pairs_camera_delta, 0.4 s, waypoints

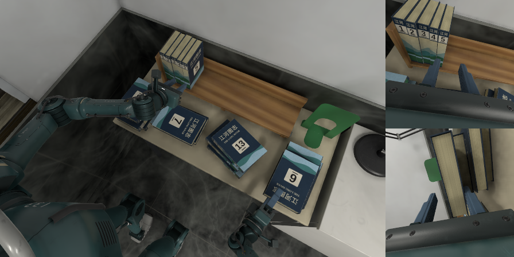R 288 227 785, 66 -67 33, 0 44 90, 53. L -54 -165 845, 45 -50 74, 87 43 -24, 38. Base. Camera 1695, -7 -38 -92

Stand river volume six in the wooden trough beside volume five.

R: position x=+0 y=+0 z=+0 grip=-53 | L: position x=+0 y=+0 z=+0
